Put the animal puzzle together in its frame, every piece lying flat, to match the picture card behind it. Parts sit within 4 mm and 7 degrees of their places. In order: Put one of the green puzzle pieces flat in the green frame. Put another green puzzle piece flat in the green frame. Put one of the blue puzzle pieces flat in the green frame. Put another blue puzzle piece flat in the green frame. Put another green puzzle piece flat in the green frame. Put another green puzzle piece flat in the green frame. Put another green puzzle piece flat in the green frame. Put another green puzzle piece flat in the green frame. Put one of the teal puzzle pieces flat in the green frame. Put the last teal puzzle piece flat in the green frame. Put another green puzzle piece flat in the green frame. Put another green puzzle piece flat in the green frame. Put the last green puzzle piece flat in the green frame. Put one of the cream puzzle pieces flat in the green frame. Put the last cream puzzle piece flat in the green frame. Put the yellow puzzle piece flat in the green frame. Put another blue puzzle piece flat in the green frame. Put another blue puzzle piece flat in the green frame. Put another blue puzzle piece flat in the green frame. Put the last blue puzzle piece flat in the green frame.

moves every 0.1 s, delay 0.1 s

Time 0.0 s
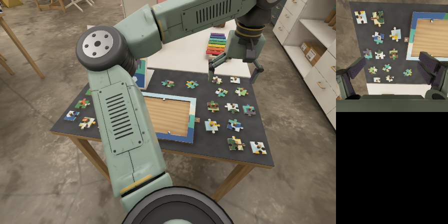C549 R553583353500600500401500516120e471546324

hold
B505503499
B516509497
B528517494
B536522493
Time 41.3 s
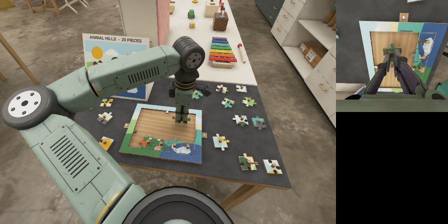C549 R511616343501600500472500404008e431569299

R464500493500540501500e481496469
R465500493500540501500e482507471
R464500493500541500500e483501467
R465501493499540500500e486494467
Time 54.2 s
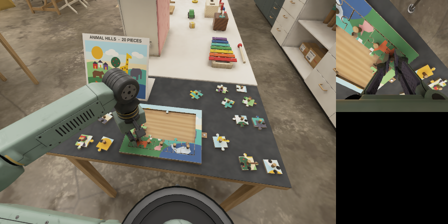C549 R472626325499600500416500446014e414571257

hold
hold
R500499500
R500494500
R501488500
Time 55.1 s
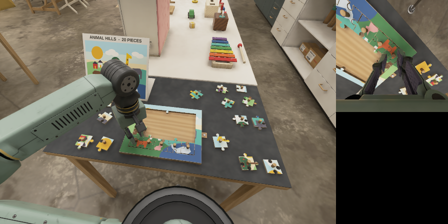C549 R474620326500600500416500446026e415568258

R546493520
R554498524
R557501525
R559500526
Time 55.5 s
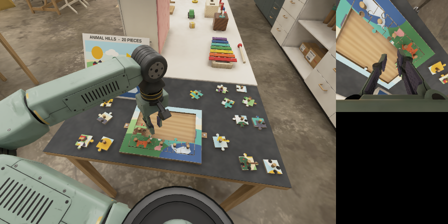C549 R493616334499600500416499446026e421562280

R558500526
R558500526
R559500526
R558500525
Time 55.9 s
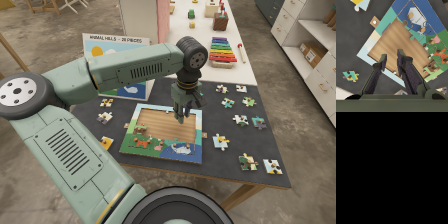C549 R519616346499600499416499446026e439558306

R559500526
R558501526
R559501526
R558501526
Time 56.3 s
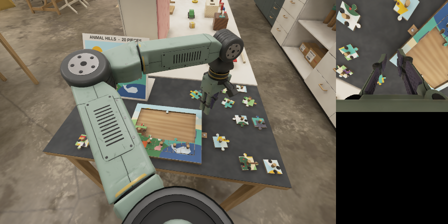C549 R545616357499600499416499446026e462557324

R558500527
R558501526
R557502526
R557503526
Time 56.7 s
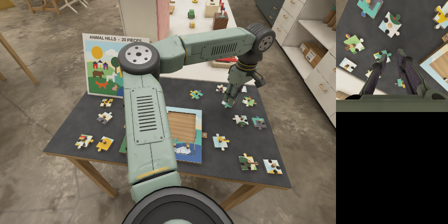C549 R571616367499600499416499446026e488558334

R548505523
R539507518
R524507512
R511505507
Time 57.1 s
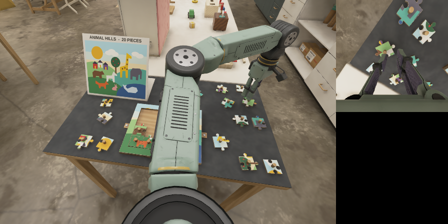C549 R593618377499600499416499446026e514562335

R502503504
hold
hold
hold
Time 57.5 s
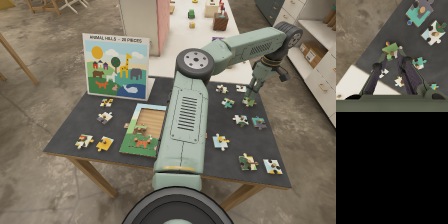C549 R596619378500600500416500446026e517563335

hold
R500505501
R501511501
R501516501
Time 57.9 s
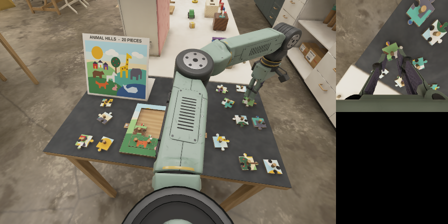C549 R596621379500600500416500446026e517563335

R500516501
R500512500
R500508500500500500474
hold
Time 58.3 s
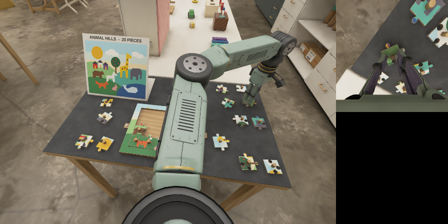C549 R596627379500600500416500446026e517566335

R500501500
hold
hold
hold
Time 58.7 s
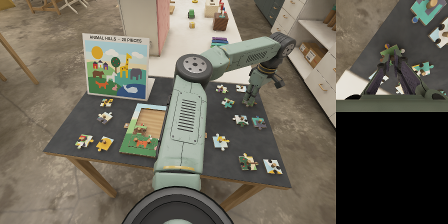C549 R596627379500600500416500446009e517567336

hold
hold
R500499500
R500494500
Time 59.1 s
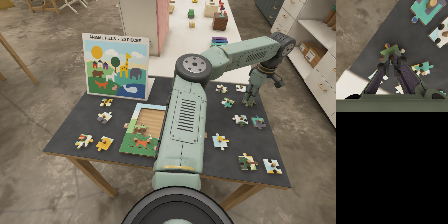C549 R596627379500600500416500446008e517567336

R499488500
R497484499500498500500
R492482497500496500500
R480482492500490500500
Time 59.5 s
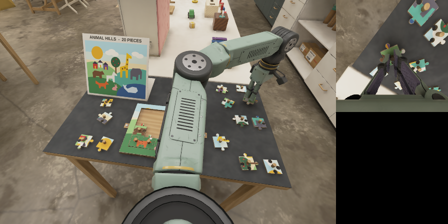C549 R595621378500600500418500443008e515563335

R466485487500483500500
R453489482499477500500
R445495478499472500500
R443498477499470500500
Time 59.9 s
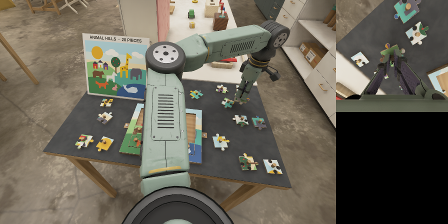C549 R579616372500600501436501423008e500559335

R440499476499469500500
R440500476499470500500
R440500475498470500500
R441500476498470501500
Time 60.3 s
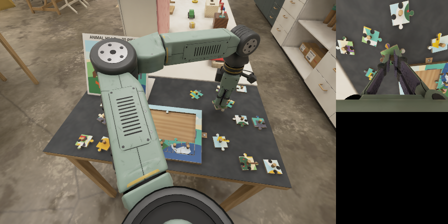C549 R553616362501600501477501403008e472554328

R440501476499469501500
R441501476499469500500e448502463
R440500476499469500500e449509460
R440500476499469500500
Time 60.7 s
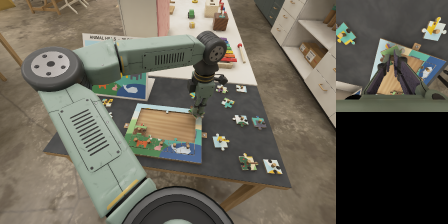C549 R527616352501600501523501403008e449551313

R441500476499470501500
R442501477499470501500
R443503477499471500500
R450505480499474500500
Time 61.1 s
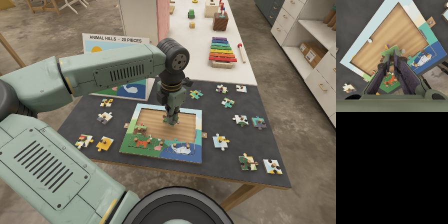C549 R501616341500600501564501423007e430551291

R460507484499479500500
R475510490499487501500
R487511495500494501500
R496510498500498500500
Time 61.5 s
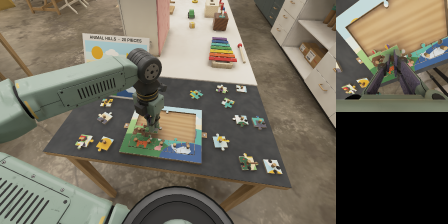C549 R486620335500600500582500442007e422551273

R499509500
R500506500
R500502500
hold
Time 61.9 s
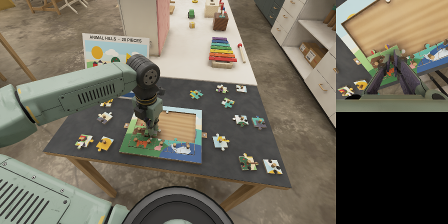C549 R486623335500600500582500443007e421553272

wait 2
R500501500
R499502501500501501500
R499504501
R500505500
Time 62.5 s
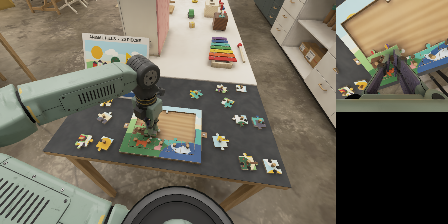C549 R485624335499600500582500442007e421553273

R501506499
R501506500
hold
hold
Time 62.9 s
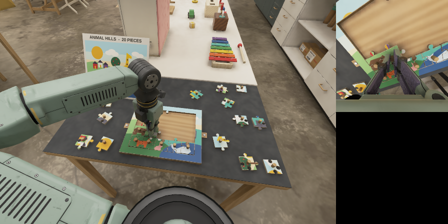C549 R485626335499600500582500442007e421554273

hold
R500500500500500500518
hold
hold
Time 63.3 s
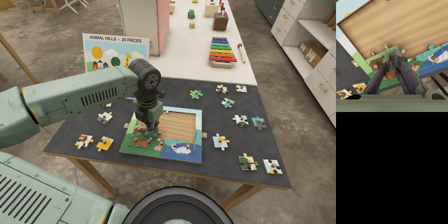C549 R485626335499600500582500442011e421554273

hold
hold
hold
R500499500
R500494500
